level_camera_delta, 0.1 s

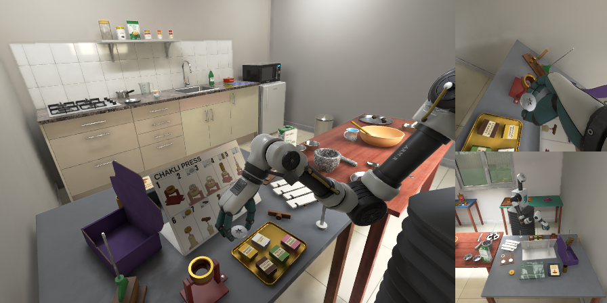R 9 423 437, 1 100 -1, -86 0 -51, 38, tips 15 19 124, 23 73 125, 6 72 125, -11 42 56, -22 42 51. Base. Camera 594, -2 41 91, 100 5 0

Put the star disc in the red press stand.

R452506478501499501485t501511498i499494499m500494498r500500500l500500500 B500500500
